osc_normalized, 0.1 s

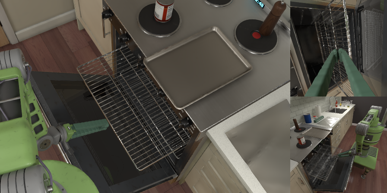R 423 -301 92, 10 -83 -55, -7 55 -83, 0. Camera -156 -156 1498, 40 -24 -88, -41 -91 6

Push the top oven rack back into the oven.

[0.017, 0.039, -0.115, 0.034, 0.004, -0.011, 1.00]
